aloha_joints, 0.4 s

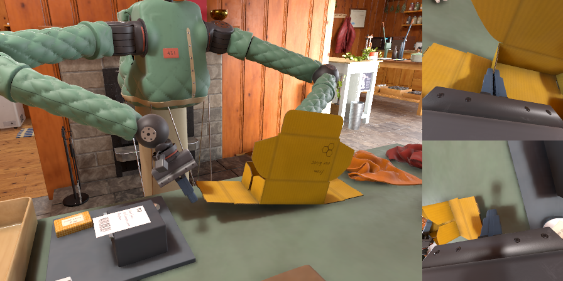R joints 85 59 -110 113 -110 40 -102, 737 -247 64, 33 36 -87, -20 -88 -44, 0. L joints 62 48 -90 110 11 -45 86, 817 135 43, 77 -30 -57, -23 -95 19, 3. Torso joints 683. Base. Camera 1364 -546 470, -82 47 -33, 50 87 -1
[1.086, 0.841, -1.574, 1.924, 0.188, -0.786, 1.503, 0.02, 1.491, 1.033, -1.917, 1.978, -1.919, 0.705, -1.788, 0.00, 0.683, 0.000, 0.000, 0.000]

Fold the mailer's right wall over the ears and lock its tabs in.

[1.068, 0.853, -1.553, 1.918, 0.190, -0.736, 1.532, 0.00, 1.479, 1.005, -1.893, 1.974, -1.913, 0.684, -1.761, 0.00, 0.683, 0.000, 0.000, 0.000]
